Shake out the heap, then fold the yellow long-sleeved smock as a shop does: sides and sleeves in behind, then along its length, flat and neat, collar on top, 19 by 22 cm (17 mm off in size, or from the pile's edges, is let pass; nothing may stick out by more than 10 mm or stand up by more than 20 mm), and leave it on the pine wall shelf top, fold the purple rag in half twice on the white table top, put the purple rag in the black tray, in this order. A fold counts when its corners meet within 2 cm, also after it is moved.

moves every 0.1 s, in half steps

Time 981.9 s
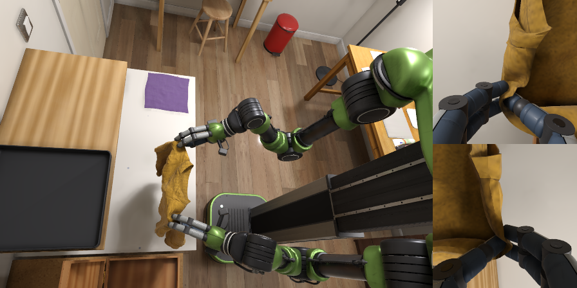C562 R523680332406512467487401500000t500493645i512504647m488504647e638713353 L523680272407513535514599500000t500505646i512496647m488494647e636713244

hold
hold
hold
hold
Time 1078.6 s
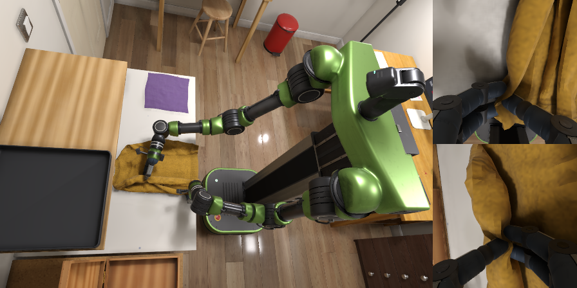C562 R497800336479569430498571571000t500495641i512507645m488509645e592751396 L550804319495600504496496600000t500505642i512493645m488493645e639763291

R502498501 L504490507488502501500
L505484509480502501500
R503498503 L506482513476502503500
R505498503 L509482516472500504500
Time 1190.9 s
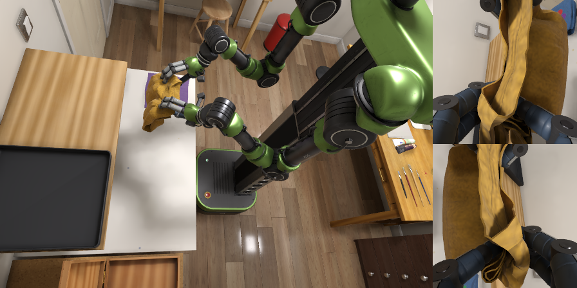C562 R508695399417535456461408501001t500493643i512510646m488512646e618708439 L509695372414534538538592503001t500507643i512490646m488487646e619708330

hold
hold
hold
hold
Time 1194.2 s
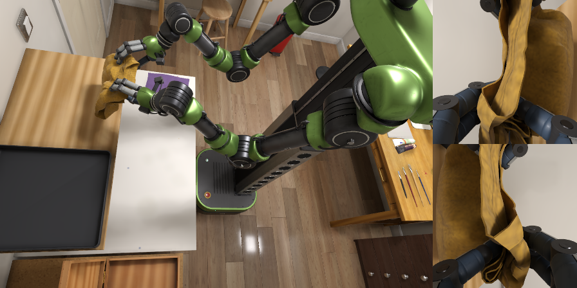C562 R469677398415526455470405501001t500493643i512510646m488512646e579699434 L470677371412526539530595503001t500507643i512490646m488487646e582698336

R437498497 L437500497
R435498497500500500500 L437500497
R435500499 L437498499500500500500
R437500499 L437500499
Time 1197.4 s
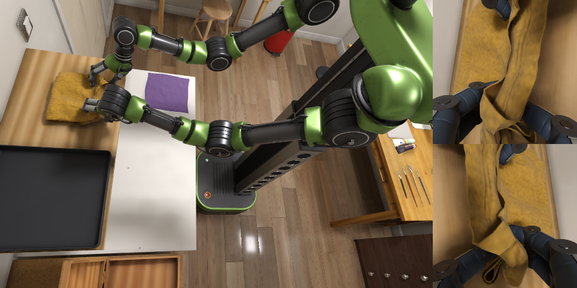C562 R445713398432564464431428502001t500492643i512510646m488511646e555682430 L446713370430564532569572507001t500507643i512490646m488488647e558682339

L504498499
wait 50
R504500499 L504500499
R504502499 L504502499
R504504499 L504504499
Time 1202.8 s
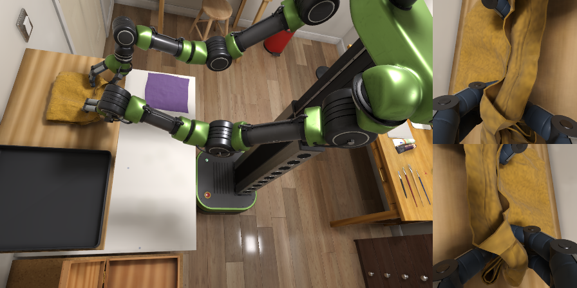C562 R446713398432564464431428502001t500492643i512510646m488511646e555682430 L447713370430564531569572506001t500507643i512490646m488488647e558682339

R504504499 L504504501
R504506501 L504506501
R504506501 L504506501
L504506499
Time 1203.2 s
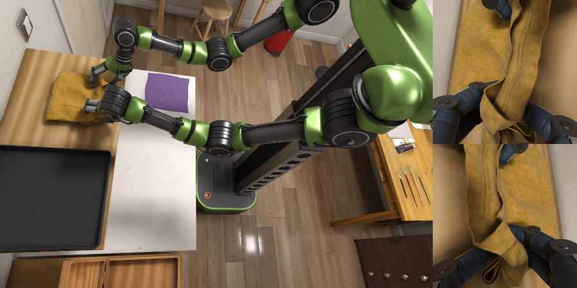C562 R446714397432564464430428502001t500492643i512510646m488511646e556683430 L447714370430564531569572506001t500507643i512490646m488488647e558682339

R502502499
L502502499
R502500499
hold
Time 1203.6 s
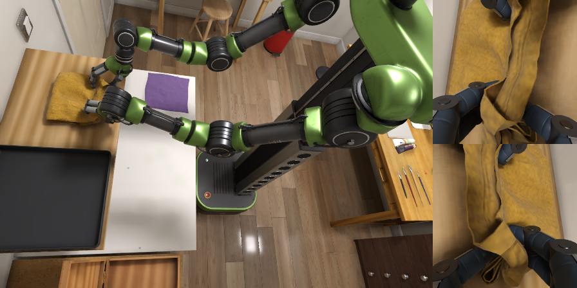C562 R446715397432564464431428502001t500492643i512510646m488511646e556683430 L447715370430564531569572506001t500507643i512490646m488488647e558682339

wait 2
R502496499 L502496499
R500494500t500505498i500495498m500493498 L500494500t500495498i500506498m500507497
R498494501t500497500i500502499m500500499 L498494499t500504501i500499500m500501499
R498494501t500492502i500505501m500504500 L498494499t500509502i500495501m500497500
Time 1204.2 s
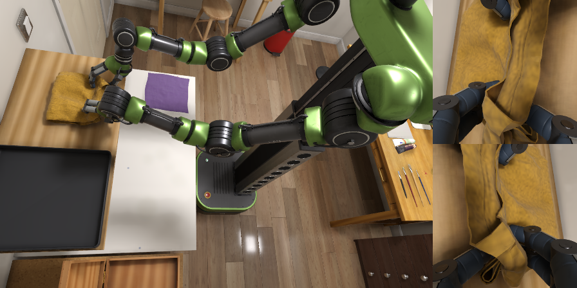C562 R445714398432564464430428502004t500490644i512511646m488512646e556682430 L446714370430564531569572506004t500510644i512489646m488487646e558682339

R498494501t500488502i500509501m500508500 L498492499t500513502i500491500m500493500
R498492501i500507501m500506501 L498492499t500509501i500494500m500495500
R498492501t500491500i500507500m500507500 L498492499t500509501i500493500m500493500
R498492499t500497500m500503500 L498492499t500504500m500496500
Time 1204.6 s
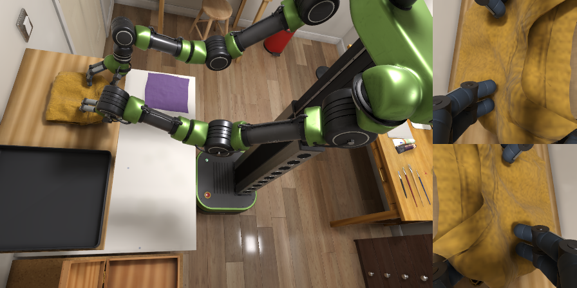C562 R444713398432564464430428502024t500478645i512519647m488519647e555682430 L445714370430564531569572506024t500522646i512481646m488481646e557681339

R498492499t500496500i500505500m500505500 L498492501t500504500i500494500m500495500
R498492499t500497500i500505500m500504500 L498492501t500503500m500496500
R498492501t500495500i500505500m500505500 L498492501t500504500i500495500m500495500
R498492501i500504500m500504500 L498492499i500496500m500496500
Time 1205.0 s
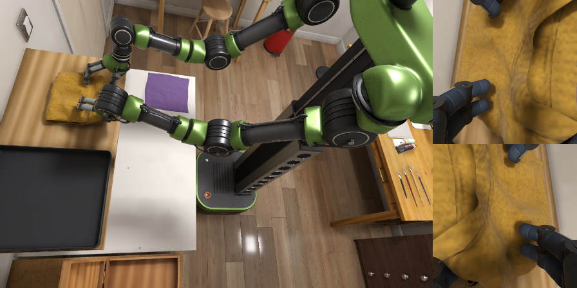C562 R444712398432564464430428502033t500474646i512525647m488524647e554681430 L445712370430564531569572506034t500526646i512475646m488475647e556680339

R498492501t500496500i500505500m500505500 L498492499t500504500i500495500m500495500
R498492501t500497500m500504500 L498494499t500504500
R498494501t500496500i500505500m500505500 L498494499t500505500i500495500m500495500
R496494501t500496500 L498494499
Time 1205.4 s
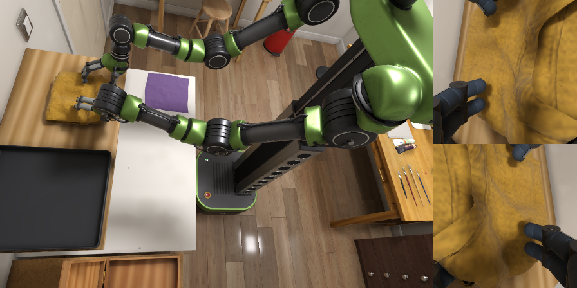C562 R443712398432564464430428502043t500470646i512530647m488530647e553680430 L444712370430564531569572506044t500531646i512470647m488470647e555679339

R496494501t500495500i500505500m500505500 L498492499t500504500i500495500m500495500
R498492499 L498492499t500503500
R498492499t500495500i500505500m500505500 L498492501t500505500i500495500m500495500
R500492500 L498492501
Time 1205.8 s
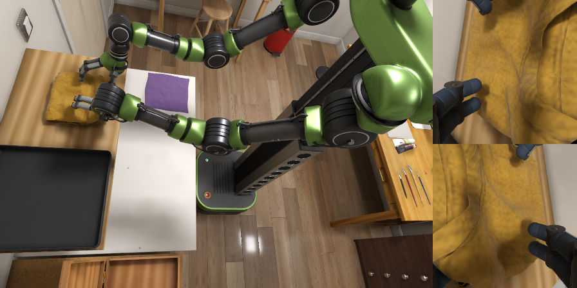C562 R442711398432564464430428502053t500464646i512534647m488534647e552679430 L443711370430564531569572506053t500536646i512466647m488466647e554678339

R502494501 L502494499
R509496502 L508496498m500499500
R518496503 L518496497
R526498505 L528496496
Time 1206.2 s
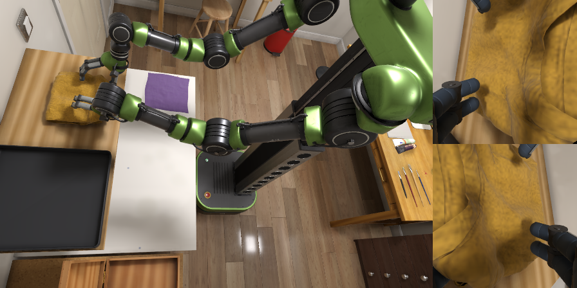C562 R443710398432564464431428502056t500463646i512536647m488536647e553679430 L444710370430564531569572507056t500537646i512464646m488464647e555679339

R535498505 L536496496
R539498508 L540498495
R541496507 L542498495
R542498509 L542498493
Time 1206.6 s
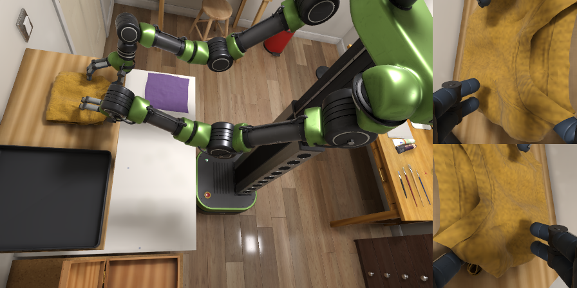C562 R449710399432564464431428502056t500463646i512536647m488536647e557684431 L450710369430564531569572506056t500537646i512464646m488464647e559683338

R542498509 L542496493
R542498509 L542498493
R542496509 L542496493
R540496510 L542496493
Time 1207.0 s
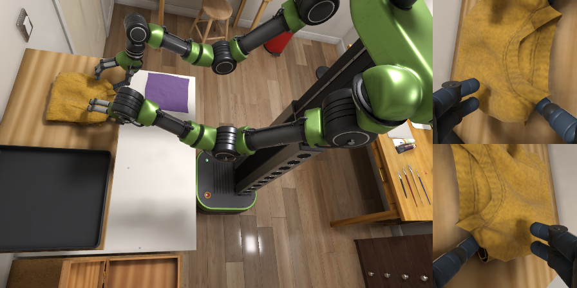C562 R455710401432564464431428502056t500463646i512536647m488536647e562688432 L456710368430564531569572507056t500537646i512464646m488464647e564688338

R542496509 L543496492
R542496509 L543496492
R542496511 L543496492
R541494512 L542494493
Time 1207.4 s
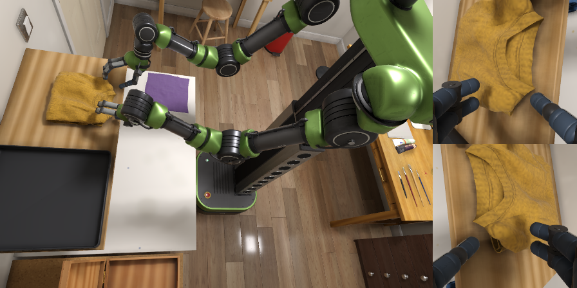C562 R462709402432564464431428502056t500463646i512536647m488536647e567692433 L463709366430564531569572506056t500537646i512464646m488464647e570691337

R536494511 L537494492
R534494509 L533494493
R527496507 L526496495
R518496503 L520498497
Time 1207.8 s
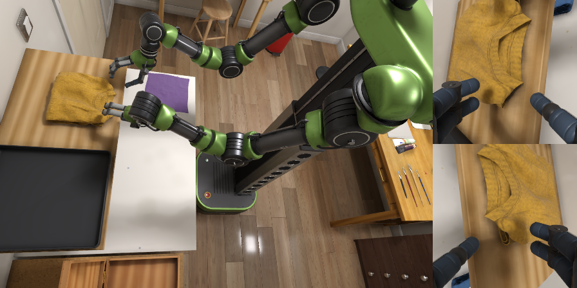C562 R467709404432564464431428502056t500463646i512536647m488536647e571694434 L468709365430564531569572506056t500537646i512464646m488464647e574694336

R511500501
R506498500
hold
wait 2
R501494498t500505500i500495500m500495500 L502492499t500495500i500505500m500505500
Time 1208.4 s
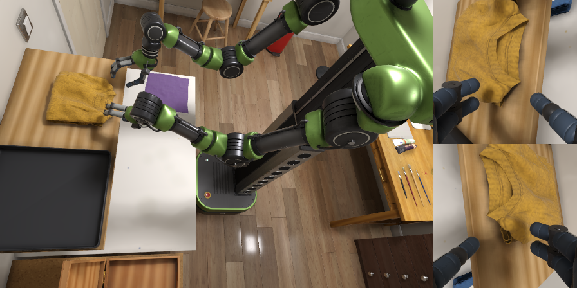C562 R468709404432564464430428502056t500463646i512536647m488536647e572695434 L469709365430564531569572506056t500537646i512464646m488464647e575695336

R501488496 L500488500
R498478492t500505500i500495500m500495500 L496478499t500495500i500505500m500505500
R493470490499500498500t500505500i500495500m500495500 L493470498499500498500t500495500i500505500m500505500
R488468487t500505500i500495500m500495500 L489466499t500495500i500505500m500505500
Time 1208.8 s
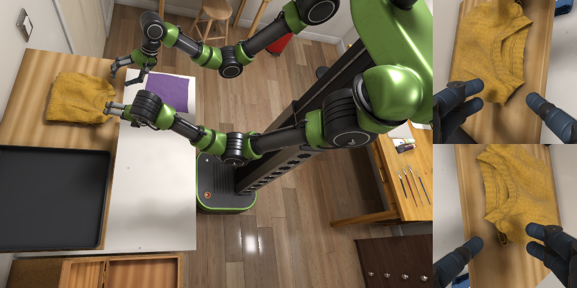C562 R467706403433564464430428502045t500468646i512531647m488530647e570694433 L468706365430565531569572506045t500532646i512469647m488470647e573694336

R484470486t500505500i500495500m500495500 L487466499t500494500i500505500m500505500
R482474486500502500500t500505500i500495500m500495500 L484472500499500498500t500494500i500505500m500505500
R482478488t500505500i500495500m500495500 L482476501t500494500i500505500m500505500
R480480489t500505500i500495500m500495500 L478480502t500494500i500505500m500505500
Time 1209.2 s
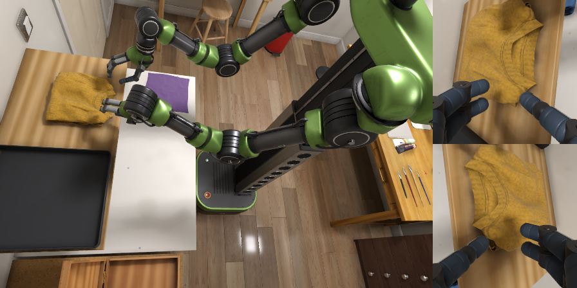C562 R464702401433565464430429503033t500474646i512525647m488525647e566691432 L465701365431566531570571506032t500524646i512475647m488475647e568691336

R478482489502500499500t500505500i500495500m500495500 L476482503t500494500i500505500m500505500
R475482490t500505500i500495500m500495500 L472486504t500494500i500505500m500505500
R471484492t500505500i500495500m500495500 L469488507t500494500i500505500m500505500
R464488491t500505500i500495500m500495500 L465490508t500494500i500505500m500505500
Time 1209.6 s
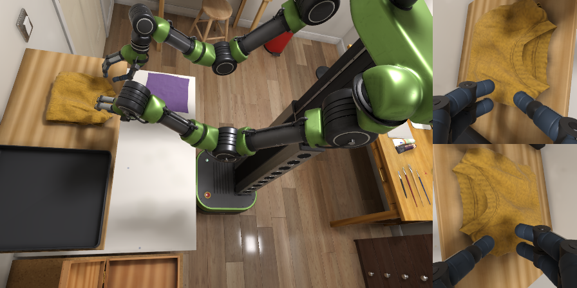C562 R459699399433565465430429502021t500480646i512519647m488519647e562688431 L460699366431566531570571506019t500517646i512481647m488481647e564687337

R464490491t500505500i500495500m500495500 L463490510t500494500i500505500m500505500
R469494494t500505500i500495500m500495500 L469492509t500494500i500505500m500505500
R480496495t500505500i500495500m500495500 L479496506t500494500i500505500m500505500
R489496499500500500500t500505500i500495500m500495500 L490496503t500494500i500505500m500505500
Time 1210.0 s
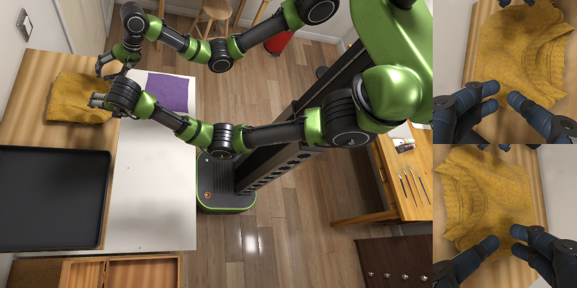C562 R453698398433566465429429502009t500486646i512513647m488513647e557684430 L454698367431566531570571506006t500510646i512487647m488487647e560683338

Rt500505500i500495500m500495500 Lt500495500i500505500m500505500
Rt500505500i500495500m500495500 Li500505500m500505500
Rt500505500i500495500m500494500 Li500505500m500505500
Rt500501499i500499499m500499499 Li500503500m500503500
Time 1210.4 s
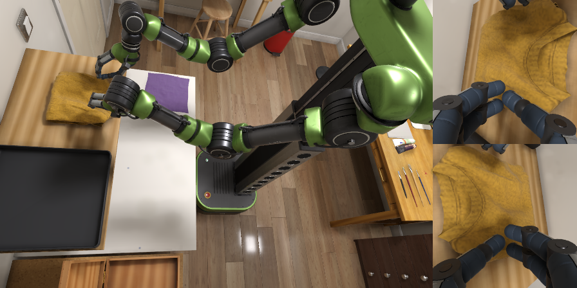C562 R453698398433566465429429502000t500492646i512508647m488507647e557683430 L454698367431566531570571506000t500505646i512492647m488492647e559683338

Rt500509496i500493497m500493497 Lt500492496i500505497m500506497
Rt500518490i500486493m500486493 Lt500484491i500512494m500512494 B503500500
Rt500526484i500479489m500479489 Lt500475483i500519489m500519489 B512500500
Rt500519488i500484492m500484492 Lt500481488i500516492m500516492 B522500500
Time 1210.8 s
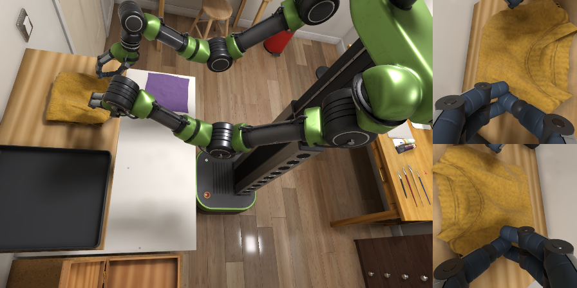C562 R452697398433565465430429502000t500499643i512503645m488503645e554683430 L453697367431565531570571506000t500500643i512496645m488496645e557683338

Rt500512493i500490495m500490495 Lt500488493i500510495m500510495 B526500500
Rt500504498i500496498m500496498 Lt500496498i500504499m500504499 B521500500
Rt500498501i500501501m500501501 Lt500502501i500499501m500499501 B511500500
Rt500496501i500502501m500502501 Lt500503501i500498501m500498501
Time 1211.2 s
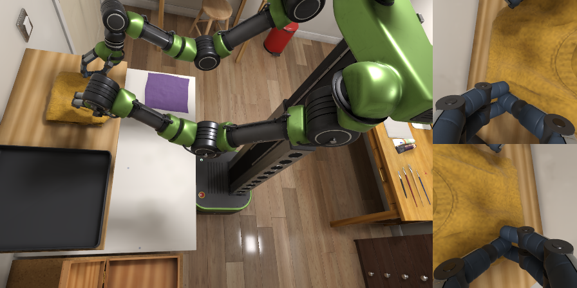C562 R439700398434566465429430502000t500498643i512504645m488504645e546683430 L440700367432566531571570506000t500502643i512495646m488496646e548683338

hold
Rm500501500 Li500499500
hold
hold
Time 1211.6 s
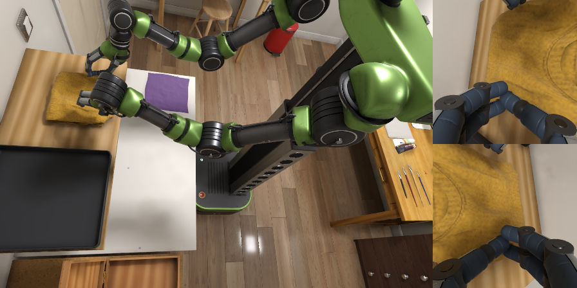C562 R445697398433565465430429502000t500496643i512504646m488504646e547684430 L446697367431565531570571506000t500503644i512494646m488495646e549683338

hold
hold
hold
Rt500500501
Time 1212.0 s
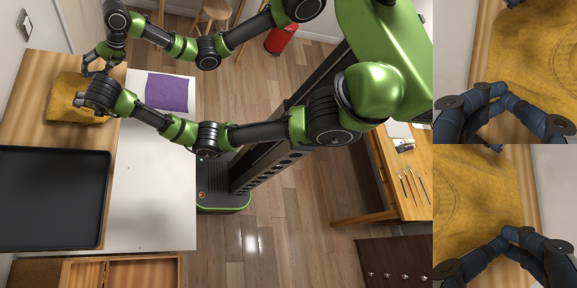C562 R441699398433566465429429502000t500496643i512504646m488505646e546683430 L442699367432566531571570506000t500503644i512494646m488495646e548683338

hold
hold
Lt500499500
Rm500499500
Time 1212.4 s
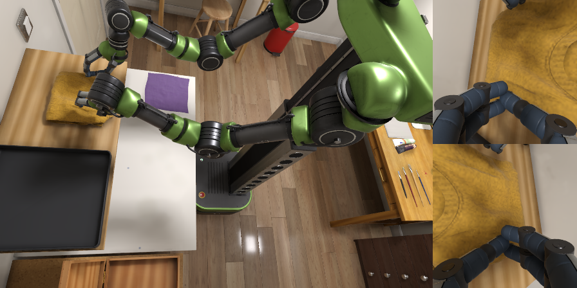C562 R443698398433565465430429502000t500496644i512505646m488505646e546683430 L444698367431566531570571506000t500503644i512494646m488495646e549683338

R496500499 L496500499
R494498500 L494498500
R487496497t500501500i500499500 L488496501i500501500m500501500
R479496498 L478496502
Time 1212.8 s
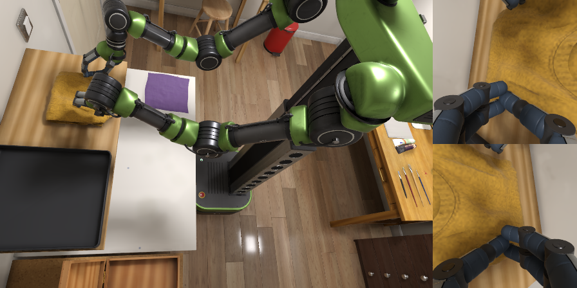C562 R441698398433566465429429502000t500496644i512505646m488505646e545682430 L442698367431566531570571506000t500503644i512494646m488494646e548682338

R465498495 L463498502
R453500494 L452500501
R446500494 L446502500
R446502494 L446502500
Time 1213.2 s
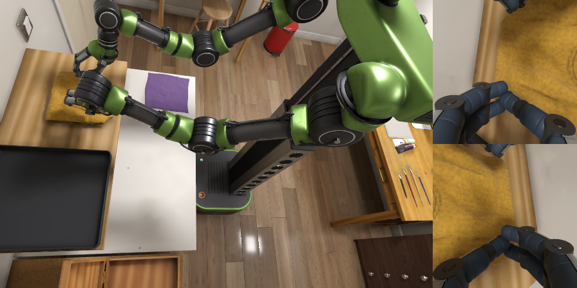C562 R434698397433566465429429502000t500496644i512505646m488505646e540677429 L435698367431566531571571506000t500503644i512494646m488495646e542677338

R451502495 L451502501
R453502496 L454500500
R456504498 L457504502
R456510498 L456510500
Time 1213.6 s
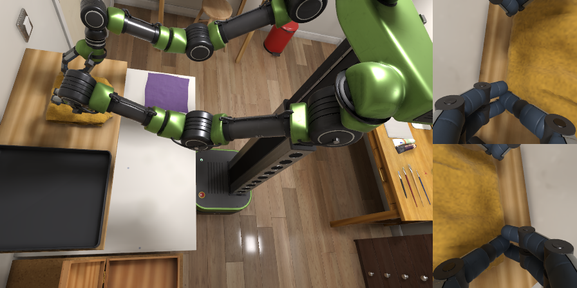C562 R425699396433566465429429502000t500496644i512505646m488505646e534670428 L426699367431566531570571506000t500503644i512494646m488495646e536669338

R456520498 L456522500500498500500
R458530499 L456532498
R466538499 L465538499
R475544501 L477542498
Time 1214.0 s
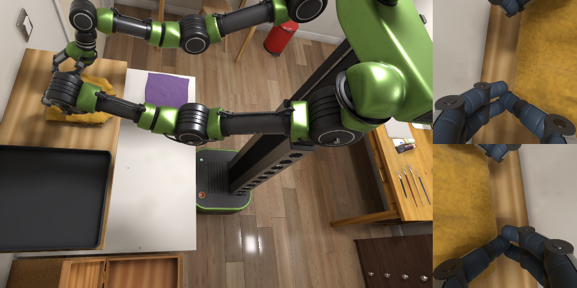C562 R417704396433566465429429502000t500496644i512505646m488505646e528661428 L418704367431566531571570507000t500503644i512494646m488495646e531661339

R488546501 L489546499
R496548501 L496546499
R502544499 L502544499
R504538501t500504498i500496498m500496498 L504538499
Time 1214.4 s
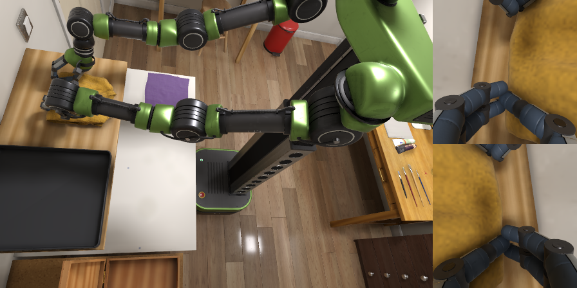C562 R415712396433566465429429502000t500496644i512505646m488505646e526657428 L416712367431566531571571507000t500503644i512494646m488495646e528657339

R504528501t500514492i500488494m500488494 L504528499t500489495i500508496m500508496
R504520501t500523485i500480489m500480489 L506520498t500480488i500516492m500516492
Rt500523484i500480488m500479488 Lt500474483i500521489m500521488
Rt500521486i500481489 Li500520489
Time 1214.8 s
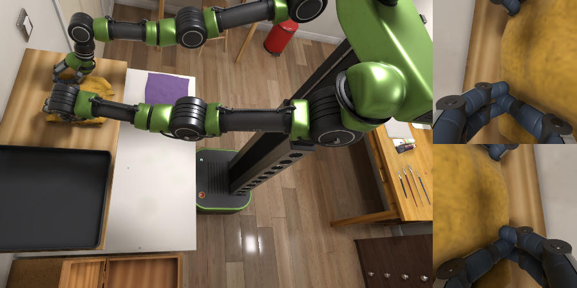C562 R414716396433566465429429502000t500502641i512502645m488502645e525655428 L415716367431566531570571507000t500498642i512496645m488497645e528655339

Rt500519487 Lt500478485m500519489
hold
hold
hold
Lt500480486
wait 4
L508498500
hold
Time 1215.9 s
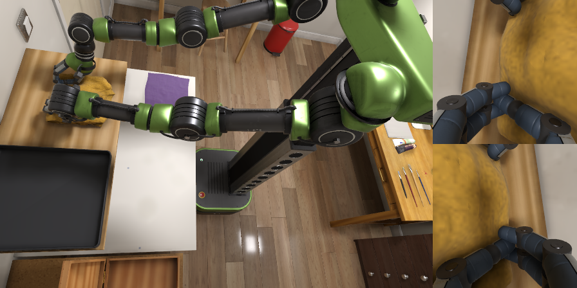C562 R414716396433566465429429502000t500502641i512502644m488502644e525655428 L416716367431566531571571507000t500496642i512497645m488497645e528655339

hold
L508496500
hold
hold
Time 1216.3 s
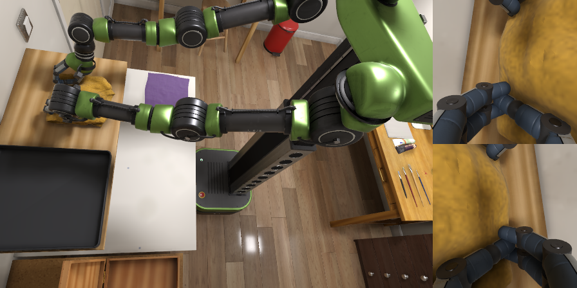C562 R414716396433566465429429502000t500502641i512502644m488502644e525655428 L416716367431566531571571507000t500496641i512497645m488497645e528656339

L506498498
hold
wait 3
R508494500 L506492500
R508488500 L506486500
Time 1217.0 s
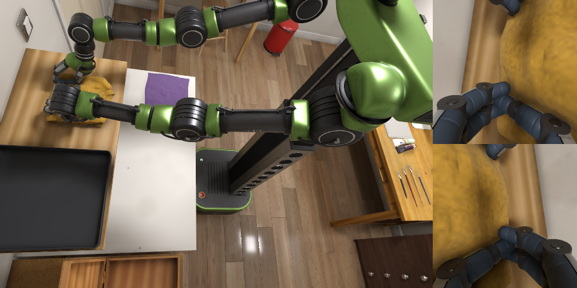C562 R414716396433566465429429502000t500502641i512502644m488502644e525655428 L416716367431566531571571507000t500496642i512497645m488497645e528656339

R508476500 L506474500
R508466500m500482490 L508464500
R510456499 L510456499
R513452501 L514452498
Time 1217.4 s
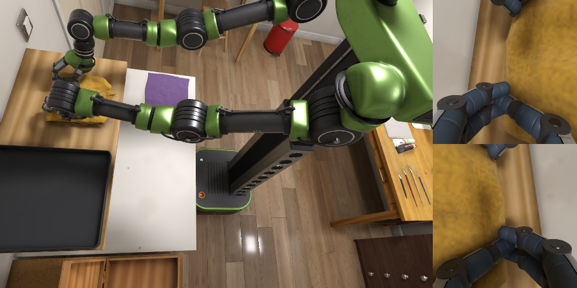C562 R415712396433566465429429502000t500502641i512501644m488501644e526658428 L416712367431566531571571507000t500496642i512497645m488497645e529658339

R519454501 L518456499i500518490
R527460501 L527460501
R537466500 L536466502t500485490i500514492m500515492
R548472501 L548472501
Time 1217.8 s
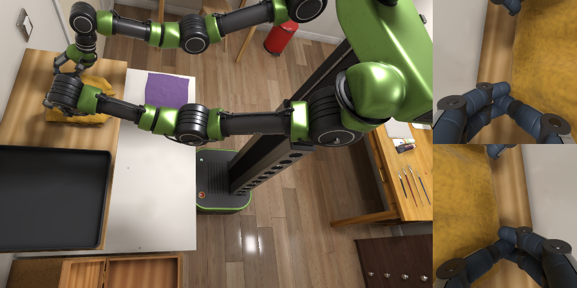C562 R418705396433566465429429502000t500502641i512501644m488501644e529663428 L420705367431566531571571507000t500497642i512497645m488497645e532663339

R552480502 L552480502t500485489i500515492
R554488502 L554488502t500484488i500516491m500516491
R550496501t500517489i500484491m500484491 L551496503t500488491i500512493m500512493
R544502500t500511493i500489494m500489494 L546502502t500492494i500508495m500509495
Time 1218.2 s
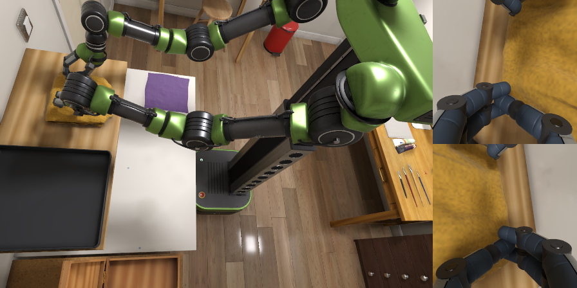C562 R426703396433566465429429502000t500502641i512501644m488501644e536672428 L428703367431566530570571507000t500497641i512498644m488498645e538672338

R535504501t500505497i500494497m500494497 L535504501t500497498i500503499m500503499
R525504499t500499500i500499500m500499500 L525504499t500503501i500498501m500498501
R515502500t500494503i500504502m500504502 Lt500506502i500496502m500496502
Rt500495502 L508502500m500497501
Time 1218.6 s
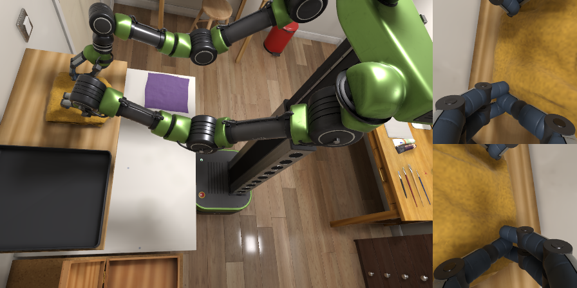C562 R431704396433566465429429502000t500499642i512503645m488503646e539676429 L432704368431566531571571507000t500501642i512496645m488496646e542676338

hold
Rt500496501
Li500497501m500497501
Rt500496501
hold
Rm500503500 L502498499m500499500
Ri500502500 L500498500t500497498i500503498m500503498
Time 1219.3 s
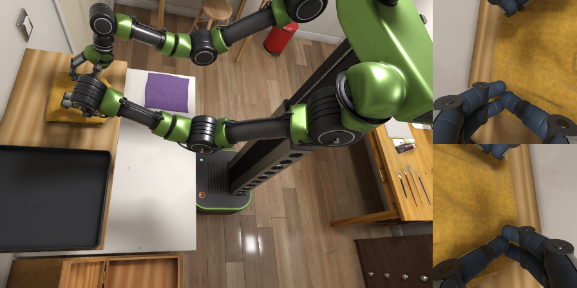C562 R431704396433566465429429502000t500495643i512505646m488506646e539676429 L432704368431566531571571507000t500504643i512493646m488493646e542676338

Rm500501500 Lt500485492i500512494m500513494
Rt500504499i500497499m500496499 L500498500t500477485i500520489m500520489
Rt500515492i500488494m500487494 Lt500483489i500515492m500515492
Rt500523485i500480489m500480489 Lt500492495i500509496m500508496
